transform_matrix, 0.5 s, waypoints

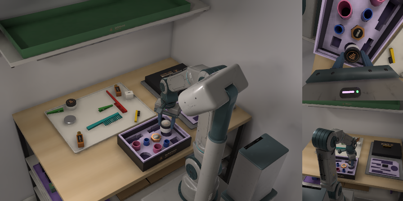R 365 -68 73, 1 0 -100, 87 50 1, 49. Base. Camera -473 721 1145, 60 -49 -63, -61 -79 4
matrix: -0.495 0.869 0.006 0.365 0.869 0.495 0.003 -0.068 0.000 0.006 -1.000 0.073; gripper: 0.049
base: 0.000 0.000 0.000

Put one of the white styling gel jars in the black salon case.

matrix: -0.494 0.870 0.005 0.358 0.870 0.494 0.001 -0.072 -0.002 0.005 -1.000 0.060; gripper: 0.040
